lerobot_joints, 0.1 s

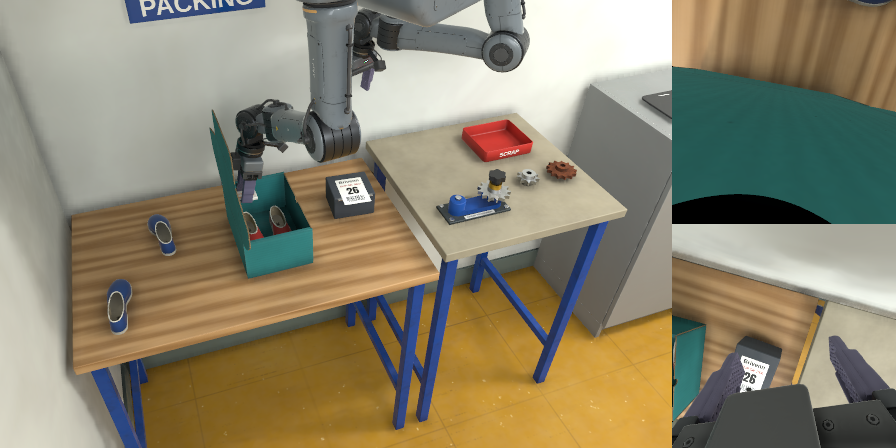R joints -22 7 -15 116 10 -84 11, 331 -186 288, 17 2 -98, -7 -100 -3, 94. L joints -9 5 -21 83 31 -68 53, 352 223 149, 10 18 -98, 87 -48 0, 42. Torso joints 763. Base. Camera -623 979 1083, 50 -57 -65, -75 -66 0
{"right_j1.pos": -21.6, "right_j2.pos": 6.8, "right_j3.pos": -14.8, "right_j4.pos": 116.4, "right_j5.pos": 9.8, "right_j6.pos": -83.7, "right_j7.pos": 10.7, "right_grip.pos": 100, "left_j1.pos": -9.4, "left_j2.pos": 4.8, "left_j3.pos": -20.9, "left_j4.pos": 83.1, "left_j5.pos": 31.0, "left_j6.pos": -68.3, "left_j7.pos": 53.1, "left_grip.pos": 44, "t1.pos": 763.4, "forward.pos": 0.0, "left.pos": 0.0, "turn_left.pos": 0.0}

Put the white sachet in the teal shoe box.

{"right_j1.pos": -21.6, "right_j2.pos": 6.8, "right_j3.pos": -14.8, "right_j4.pos": 116.4, "right_j5.pos": 9.8, "right_j6.pos": -83.7, "right_j7.pos": 10.7, "right_grip.pos": 100, "left_j1.pos": -7.3, "left_j2.pos": 1.5, "left_j3.pos": -17.2, "left_j4.pos": 73.4, "left_j5.pos": 26.6, "left_j6.pos": -61.0, "left_j7.pos": 54.3, "left_grip.pos": 42, "t1.pos": 763.4, "forward.pos": 0.0, "left.pos": 0.0, "turn_left.pos": 0.0}
